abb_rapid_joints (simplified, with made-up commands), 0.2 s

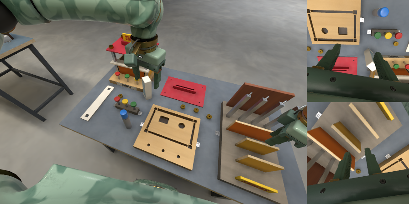R joints 93 81 -91 129 118 -103 30, 360 -353 197, 0 0 -100, -77 64 0, 30. L joints 117 29 -101 105 138 -102 84, 448 98 294, -1 0 -100, 37 93 0, 72. Torso joints 317. Base. Camera 147 14 584, 59 12 -80, 19 -98 0
T_ROB_R: MoveAbsJ [92.8,81.4,-91.1,129.2,117.6,-103.4,30.3], v10, fine, tool0;
T_ROB_R: g_MoveTo 30.0;
T_ROB_L: MoveAbsJ [116.6,28.7,-100.7,105.1,137.7,-102.1,84.1], v10, fine, tool0;
T_ROB_L: g_MoveTo 72.0;
Set_torso [316.8];
Set_base [0.0,0.0,0.0];

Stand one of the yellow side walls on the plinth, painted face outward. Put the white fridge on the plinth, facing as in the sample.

T_ROB_R: MoveAbsJ [85.8,87.8,-92.9,134.3,107.7,-95.3,5.6], v300, fine, tool0;
T_ROB_L: MoveAbsJ [109.1,28.3,-98.1,95.2,132.3,-104.1,66.3], v300, fine, tool0;
Set_base [0.1,0.0,0.0];
